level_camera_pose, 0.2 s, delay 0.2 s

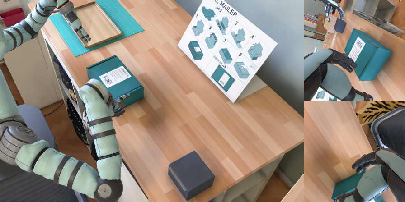R -96 947 756, 61 41 68, -36 91 -22, 60, tips 12 3 104, 18 76 106, 3 75 105. L -290 935 1119, 29 94 19, -55 0 84, 60, tips 12 -3 105, 18 -75 105, 3 -75 105. Base. Camera 1108, 0 78 63, 100 0 0
R476737439561541568464591478060t500500500i500500500m500500500 L427734530529594519445500584060t500500500i500500500m500500500 B500500500

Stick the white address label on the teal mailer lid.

done
